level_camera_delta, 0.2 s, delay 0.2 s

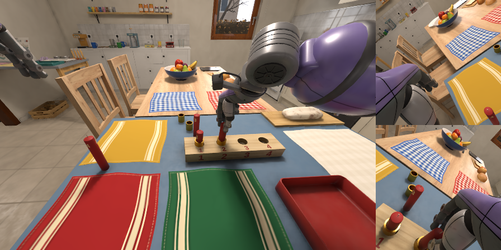R 111 226 325, 1 100 -2, -6 2 100, 15, tips 15 30 124, 24 59 125, 6 60 125, -10 43 55. L -318 66 234, 0 100 0, 5 0 -100, 96, tips 15 12 123, 21 -106 124, 4 -106 125, -13 -107 122. Base. Camera 333, 0 57 82, 100 0 0

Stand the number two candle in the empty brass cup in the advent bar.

R500504500500500500485t502511498i499493497m500497499r500500500 B500500500
